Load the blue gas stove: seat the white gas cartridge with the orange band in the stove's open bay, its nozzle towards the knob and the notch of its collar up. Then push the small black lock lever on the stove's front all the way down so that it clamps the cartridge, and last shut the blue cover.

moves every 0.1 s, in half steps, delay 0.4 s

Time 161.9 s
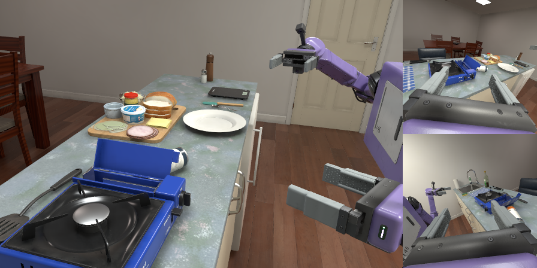C523 R566547491445508417417506556094e668579559 L542563355431507572572503569094e607627357

hold
R484508500502500498500
R459522496506502497500
R423542494511504493500
R391560493515506490500
R366576492519506488500
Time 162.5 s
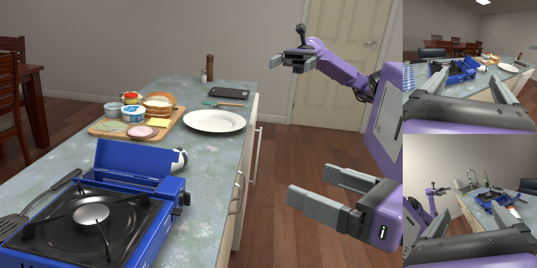C523 R566547491445508417417506556094e668579559 L542563355431507572572503569094e607627357

R353586493523508486500e375324517
R347592494526510483500e357344497
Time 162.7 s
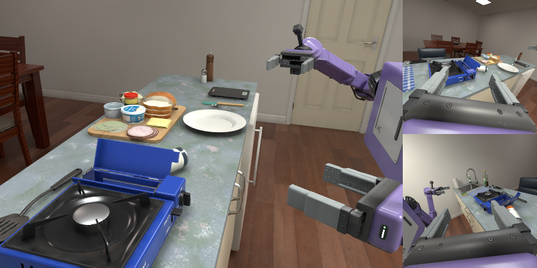C523 R562548490445510417417506556094e667577560 L542563355431507572572503569094e607627357

R344596492528512483500e343392480
R346598486528510483500e338440468
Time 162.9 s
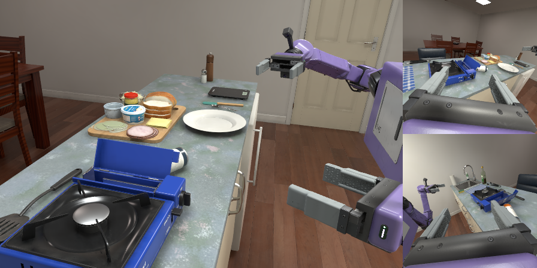C523 R553553490444514418418506557094e661569563 L542563355431507572572503569094e607627357

R348600486528510483500e339474458
R352606487528510481500e346496450
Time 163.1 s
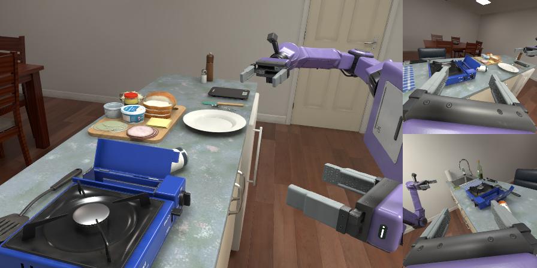C523 R541560489444522420419506559094e652555566 L542563355431507572572503569094e607627357

R358612490528510483500e355510441
R370618491526510483500e368516433
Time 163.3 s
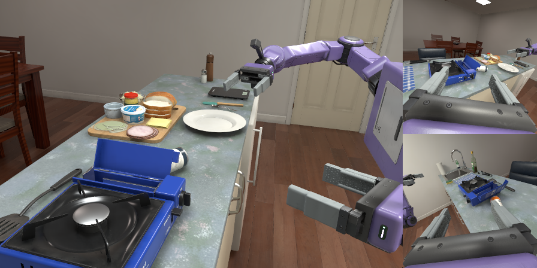C523 R529568489443531424421505562094e640544565 L542563355431507572572503569094e607627357

R385620494525510485500
R405608496521510488500
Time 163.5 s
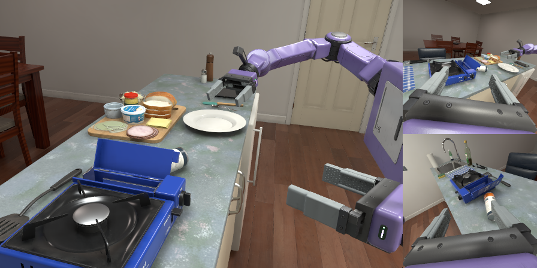C523 R516576488443540428423504564094e627540562 L542563355431507572572503569094e607627357

R428590499517508490500
R454562501511506493500
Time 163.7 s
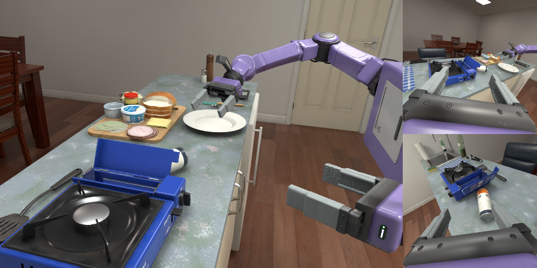C523 R505585487444549433425503566094e614541557 L542563355431507572572503569094e607627357

R476534500
R490514501504502500500
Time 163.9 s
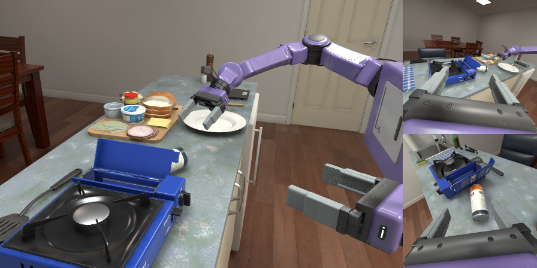C523 R495595487445555438426502567094e604543552 L542563355431507572572503569094e607627357

R498504500
hold
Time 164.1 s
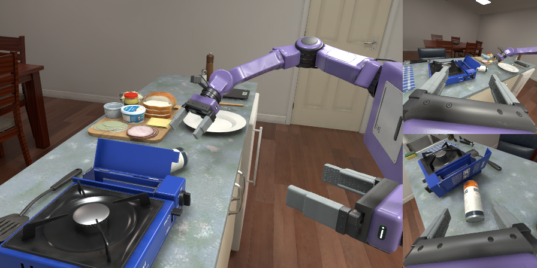C523 R491601487445559441427501569094e597545546 L542563355431507572572503569094e607627357

hold
R486520485504500498494
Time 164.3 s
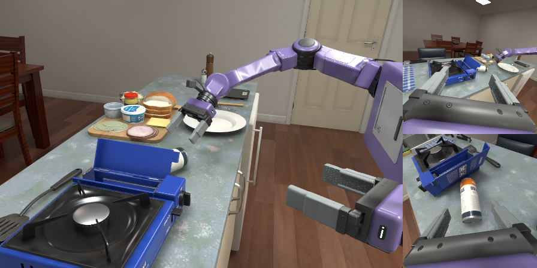C523 R488605487445561443428501569094e594546544 L542563355431507572572503569094e607627357

R475542468505500493489
R467558453507502491500
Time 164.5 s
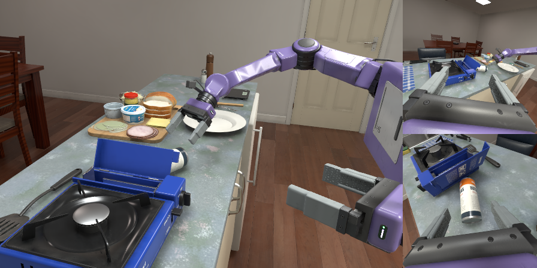C523 R488605487445562443428500570094e594546544 L542563355431507572572503569094e607627357

R465564451507502493500
R470560459506502495500
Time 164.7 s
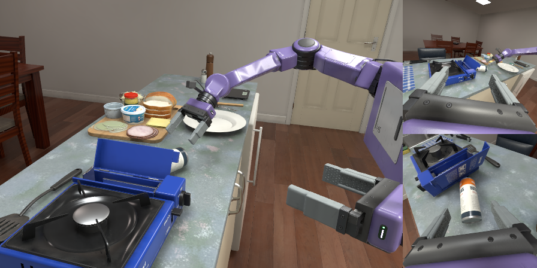C523 R488605487445562443428500570094e594546544 L542563355431507572572503569094e607627357

R475558468
R479552476
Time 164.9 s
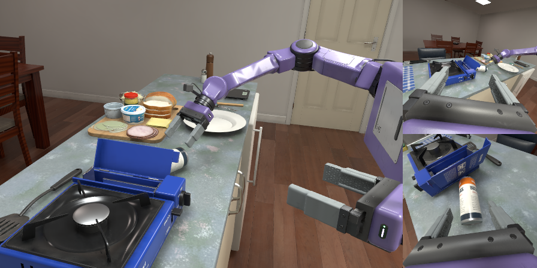C523 R485609484446564444428500569083e591547541 L542563355431507572572503569094e607627357

R482548480
R486532485
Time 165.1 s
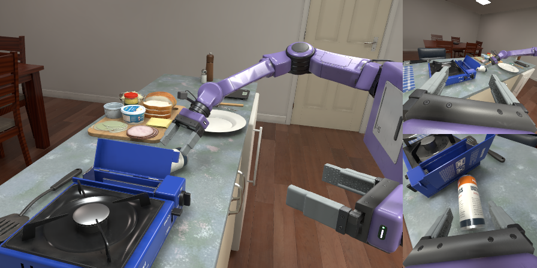C523 R482614480448566446428500570083e587549536 L542563355431507572572503569094e607627357

hold
R498506498
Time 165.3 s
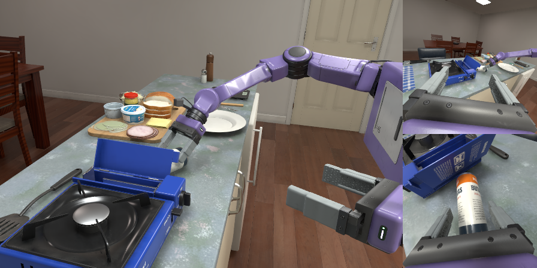C523 R480619477448567447429500570083e584552533 L542563355431507572572503569094e607627357

R500502500500500500460
R500500500500500500460
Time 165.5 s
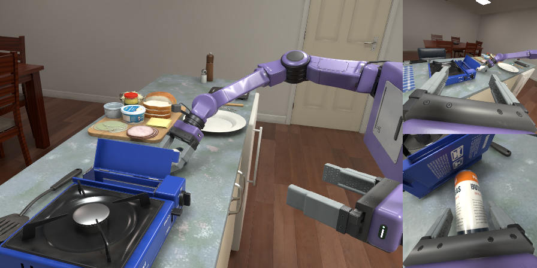C523 R479623476448567447429500570083e582555530 L542563355431507572572503569094e607627357

R500500500500500500460
R500500500500500500490
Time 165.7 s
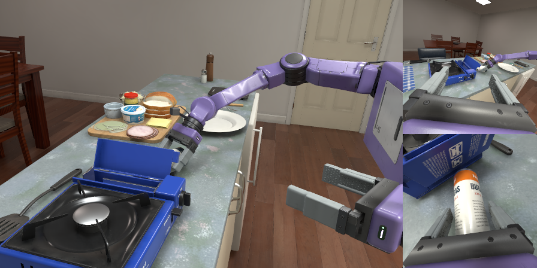C523 R478624475448567447429500570083e581557529 L542563355431507572572503569094e607627357

R500500500500500500490
R500500500500500500490
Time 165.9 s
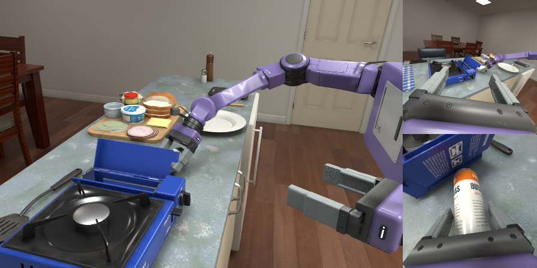C523 R478624475448567447429500570081e581557529 L542563355431507572572503569094e607627357

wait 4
R517486508500494500500
R534476521500484500500
R550472533500468500500e524492542
R561478542500452500500
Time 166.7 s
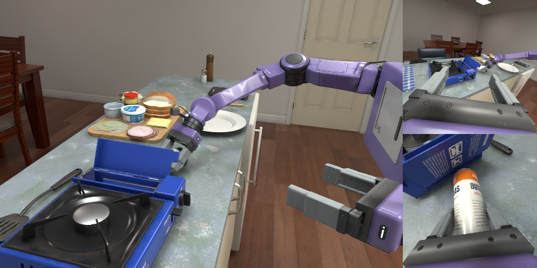C523 R478624475448567447429500570068e581557529 L542563355431507572572503569094e607627357

R569484547500440500500
R574492551498434500500
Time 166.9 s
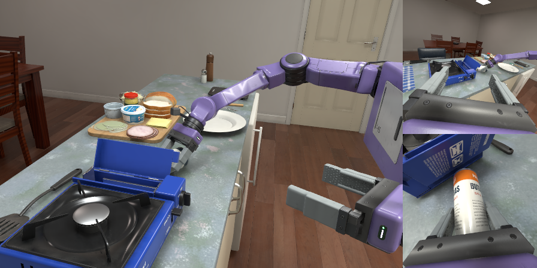C523 R479623476449567446428500569068e582557529 L542563355431507572572503569094e607627357

R576496553498434500500
R575500549498438500500
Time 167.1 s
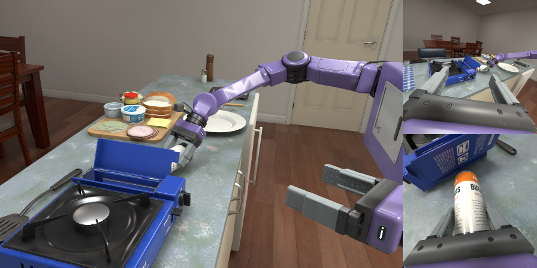C523 R483621478454567442422500562068e584556533 L542563355431507572572503569094e607627357

R565502542498448500500
R549506531500460500500
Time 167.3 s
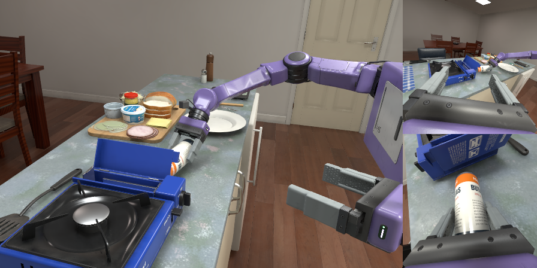C523 R489620482465567435412500548068e586557536 L542563355431507572572503569094e607627357

R534516523500472500500
R526522513500480498500
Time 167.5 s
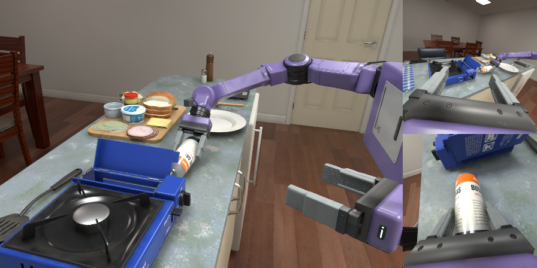C523 R495620487477567430405500531068e587558537 L542563355431507572572503569094e607627357

R515518507
R508510503
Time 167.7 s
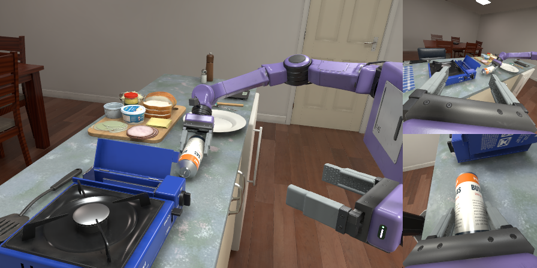C523 R500621490487567427401500517068e587559538 L542563355431507572572503569094e607627357

hold
hold
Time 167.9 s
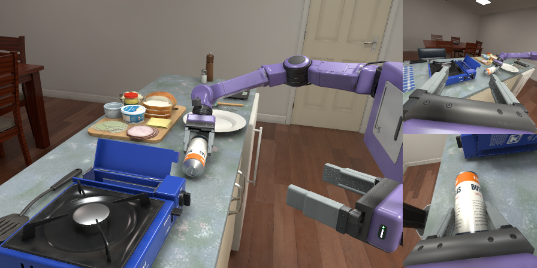C523 R503622492493567426400499509068e587560537 L542563355431507572572503569094e607627357

hold
hold
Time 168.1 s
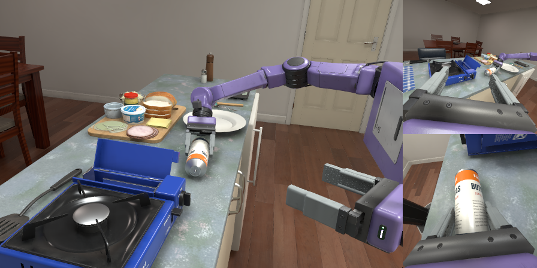C523 R504623492495567426400500507068e587561537 L542563355431507572572503569094e607627357

R500502500500500500510
R500502500500500500504
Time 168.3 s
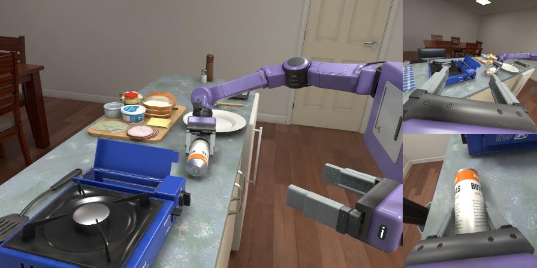C523 R504624492496567426400500506068e587561536 L542563355431507572572503569094e607627357

hold
R500500500
R501490506500500500503
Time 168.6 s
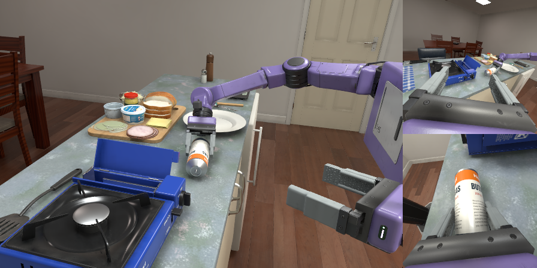C523 R504624492496567426400500506068e587561536 L542563355431507572572503569094e607627357

R501474514
R500456524500500500504
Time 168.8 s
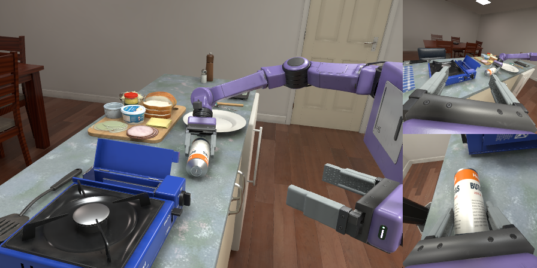C523 R504624492496567426400500506072e587561536 L542563355431507572572503569094e607627357

R501446530
R503438534500500500512
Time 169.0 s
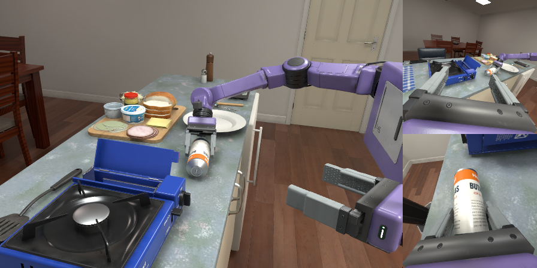C523 R504624492496567426400500506072e587561536 L542563355431507572572503569094e607627357

R506428540
R521420550502510500503
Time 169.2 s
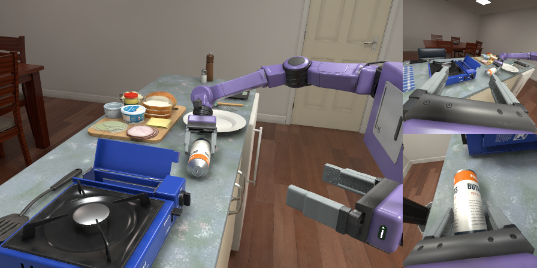C523 R504622493496567426400500506079e587561537 L542563355431507572572503569094e607627357

R546416560502524500500
R573416569504540500500e631438605
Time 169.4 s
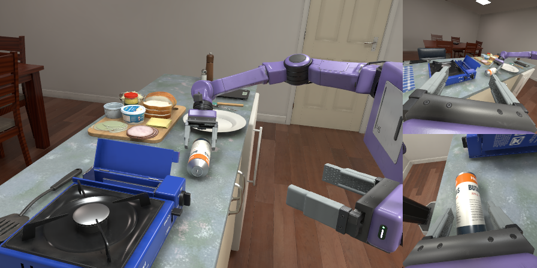C523 R505617496496567426400500506090e588559538 L542563355431507572572503569094e607627357

R594418571504550500500e662444606
R606422570504554502500
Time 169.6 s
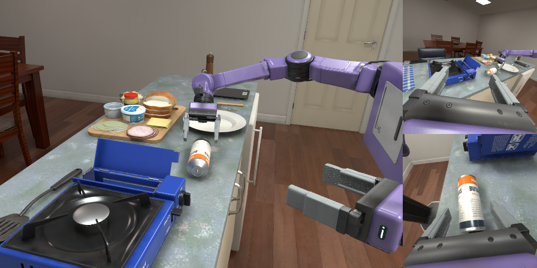C523 R505611499495567426400500506094e589556539 L542563355431507572572503569094e607627357

R609426567504556500500
R607428565504556500500
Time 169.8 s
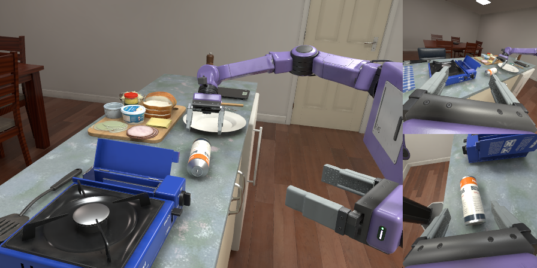C523 R509605504490568427401500514094e594552545 L542563355431507572572503569094e607627357

R601430566504554500500
R591440559504548500500
